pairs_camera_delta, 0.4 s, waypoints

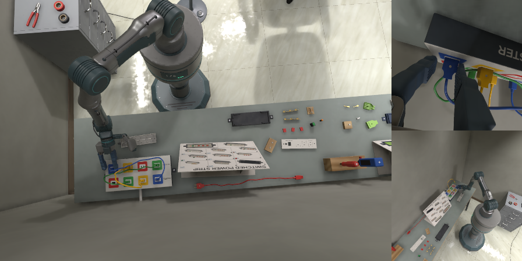R -437 196 1215, 9 93 36, 100 -10 1, 41. Base. Camera 1307, 1 -14 -99

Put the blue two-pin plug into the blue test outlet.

position x=+6 y=-32 z=-16 rotation rx=+3.1 ry=-0.8 rz=+1.1 grip=-8 | base forward=+0 left=+0 turn_left=+0.0
